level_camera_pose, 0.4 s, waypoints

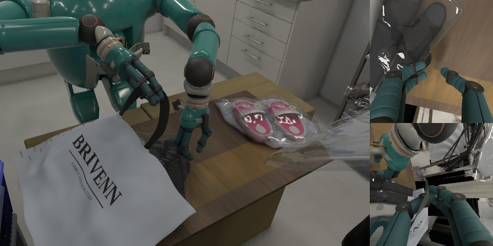R -47 379 589, 70 42 -58, 15 -88 -46, 0, tips 0 0 144, 12 1 145, -12 -1 146. L 53 578 631, 0 99 -12, 75 8 66, 28, tips 0 28 146, 12 -19 147, -12 -16 147. Camera 618, 3 60 80, 100 -6 0
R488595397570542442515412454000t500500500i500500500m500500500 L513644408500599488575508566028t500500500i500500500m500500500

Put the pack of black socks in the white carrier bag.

Rt500523484i500481489m500480488 L512644407498599486573511568014t500490499i500505499m500501499
